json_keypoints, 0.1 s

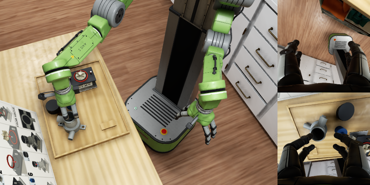R 640 -66 128, -2 0 -100, -50 -86 1, 55, tips 18 -36 146, 18 35 147, -18 35 147, -18 -35 147. L 365 343 147, 0 0 -100, 0 -100 0, 126, tips 18 74 147, 18 -74 147, -18 -74 147, -18 74 147. Base. Camera 889 462 1114, -42 -33 -84, -68 73 5
{"right": {"points": [642.0, -65.6, 248.1, 658.8, -33.8, 127.6, 621.1, -98.5, 128.6], "thumb": [18.4, -35.6, 146.4], "index": [18.4, 35.3, 146.5], "middle": [-18.4, 35.1, 146.5], "ring": [-18.4, -35.3, 146.7]}, "left": {"points": [365.3, 342.3, 267.2, 365.2, 269.5, 147.0, 365.3, 415.6, 147.3], "thumb": [18.4, 74.0, 146.6], "index": [18.4, -74.1, 146.5], "middle": [-18.4, -74.1, 146.5], "ring": [-18.4, 74.1, 146.5]}, "base": [0.0, 0.0, 0.000]}

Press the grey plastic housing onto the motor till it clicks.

{"right": {"points": [657.6, -55.1, 243.7, 673.7, -21.3, 123.6, 640.8, -89.0, 123.7], "thumb": [18.4, -35.8, 146.2], "index": [18.4, 35.4, 146.3], "middle": [-18.4, 35.2, 146.0], "ring": [-18.4, -35.4, 146.1]}, "left": {"points": [365.5, 342.6, 267.0, 365.3, 269.6, 147.0, 365.4, 415.7, 147.0]}, "base": [-0.1, 0.0, 0.000]}
